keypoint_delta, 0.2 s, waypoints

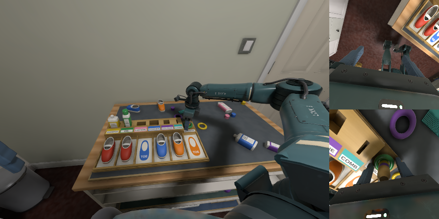R 131 425 452, -1 100 1, 41 0 91, 63. L -342 211 83, 0 100 0, 90 0 43, 110. Base. Camera 462, 0 59 81, 100 0 0

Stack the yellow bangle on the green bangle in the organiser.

R500493500498500495502500505 B500500500
